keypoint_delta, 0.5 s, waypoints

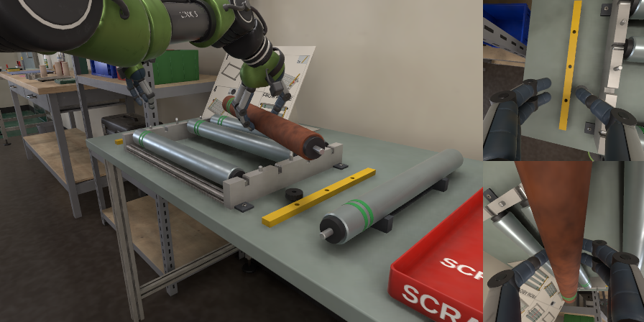R 39 162 726, 0 92 40, -93 15 -35, 39, tips 0 -27 144, 12 29 147, -12 29 146. L -301 176 1058, 15 92 37, 66 19 -72, 34, tips 0 26 145, 12 -26 146, -12 -25 146. Base. Camera 1111, -1 34 94, 100 3 0

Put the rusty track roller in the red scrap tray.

R614499406529503469550498516t500532487i500471490m500471490 L500500500503501496497499503i500501500m500500500 B500500500
